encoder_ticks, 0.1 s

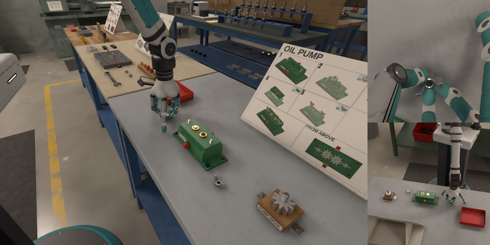R joints -25 49 99 -1 31 27, 561 225 19, 0 0 -100, 100 -3 0, 12, tips 0 -14 146, 89 -29 145, 9 12 146, -8 11 146, -90 -29 145. Torso joints 750. Base. Camera 422 -411 432, 26 78 -57, 95 -31 0
1768,2607,3175,2042,2404,2353,12,0,-14,146,89,-29,145,9,12,146,-8,11,146,-90,-29,145,750,0,0,2048

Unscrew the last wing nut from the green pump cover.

1769,2612,3174,2043,2399,2351,12,0,-15,146,89,-29,145,9,13,146,-8,11,145,-89,-29,145,750,0,0,2048
